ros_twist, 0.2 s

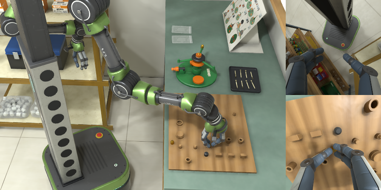R 412 -642 884, -5 3 -100, -81 58 6, 2, tips 0 -11 146, 12 7 147, -12 8 147. L 116 188 827, -9 -39 -92, -24 90 -36, 49, tips 0 34 146, 12 -32 146, -12 -33 147. Base. Camera -291 -1390 2118, 33 64 -69, 89 -46 -1

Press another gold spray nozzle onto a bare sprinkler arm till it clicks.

right_twist: {linear: {x: -0.002, y: 0.003, z: -0.003}, angular: {x: 0.00, y: 0.00, z: 0.00}}
right_gripper: {position: 0.000}
right_thumb: {thumb_x: 0.000, thumb_y: 0.011, thumb_z: -0.006}
right_index: {index_x: 0.000, index_y: 0.000, index_z: 0.000}
right_middle: {middle_x: 0.000, middle_y: 0.002, middle_z: -0.005}
left_twist: {linear: {x: 0.000, y: 0.000, z: 0.000}, angular: {x: 0.00, y: 0.00, z: 0.00}}
left_gripper: {position: 0.050}
left_thumb: {thumb_x: 0.000, thumb_y: 0.000, thumb_z: 0.000}
left_index: {index_x: 0.000, index_y: 0.000, index_z: 0.000}
left_middle: {middle_x: 0.000, middle_y: 0.000, middle_z: 0.000}
cmd_vel: {linear: {x: 0.000, y: 0.000}, angular: {z: 0.00}}
